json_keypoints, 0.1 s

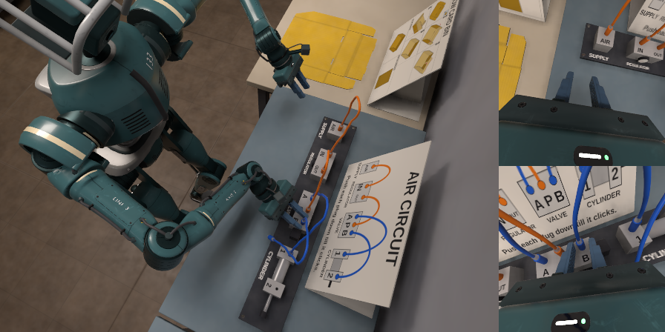R 583 -57 918, 81 -13 -57, -17 -99 -1, 26. L 437 347 971, 61 -1 -79, -1 -100 0, 32. Base. Camera 604 -342 1836, -22 38 -90, 91 41 -5
{"right": {"points": [485.9, -40.8, 985.9, 587.1, -34.1, 917.7, 579.4, -79.7, 917.4]}, "left": {"points": [363.4, 348.0, 1066.2, 436.2, 321.5, 971.0, 436.8, 373.0, 971.0]}, "base": [0.0, 0.0, 0.000]}

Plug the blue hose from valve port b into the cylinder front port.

{"right": {"points": [482.8, -40.3, 988.9, 584.0, -33.6, 920.7, 576.3, -79.2, 920.4]}, "left": {"points": [363.4, 347.8, 1066.0, 436.2, 321.4, 970.7, 436.8, 372.9, 970.8]}}
